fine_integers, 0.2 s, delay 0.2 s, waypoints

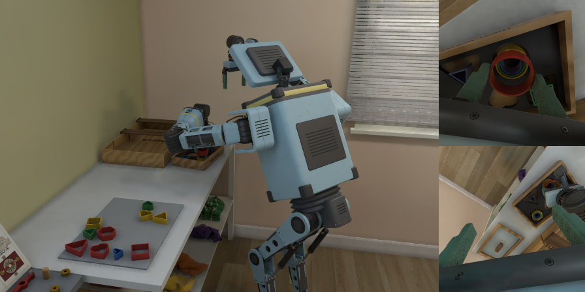R 431 20 411, 0 0 -100, 0 100 0, 110. L 498 179 79, 0 0 -100, 0 100 0, 61. Base. Camera -1164 1330 841, 75 -57 -35, -60 -80 1
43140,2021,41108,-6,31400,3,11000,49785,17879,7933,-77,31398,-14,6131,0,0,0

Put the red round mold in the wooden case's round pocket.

43141,2079,41083,0,31411,2,11000,49505,17840,6733,-209,31470,-41,5600,-32,11,-7
